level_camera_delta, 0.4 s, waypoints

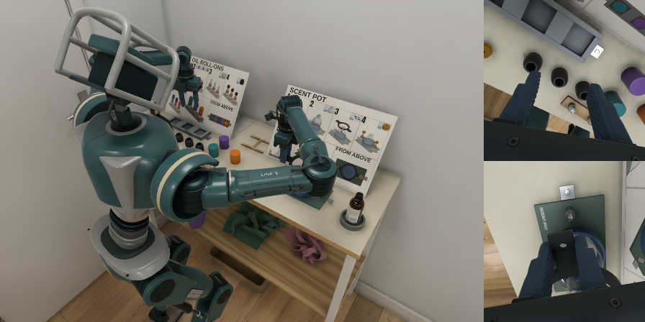R 141 730 893, 0 100 -1, 53 1 85, 23. L -233 688 1201, 1 100 -2, 95 -1 -31, 50. Base. Camera 855, -1 64 77, 100 2 0

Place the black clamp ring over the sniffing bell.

R508526506501511499491 L500500500500500500500 B500500500
